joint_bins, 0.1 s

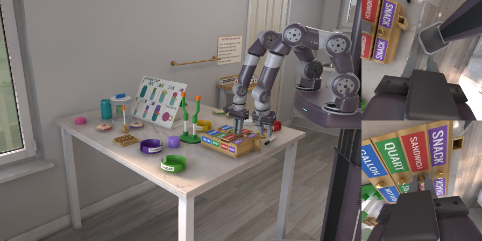R joints -11 30 44 87 -1 19 147, 417 -120 980, -1 -1 -100, -71 71 0, 17. L joints -15 17 48 99 44 33 -152, 309 38 1032, -25 -33 -91, -81 59 1, 31. Torso joints 878. Base. Camera 669 1447 1555, 3 -95 -32, -100 -3 0

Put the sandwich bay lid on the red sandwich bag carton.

128 130 128 127 128 127 128 30 128 128 128 128 128 128 128 84 128 128 128 128
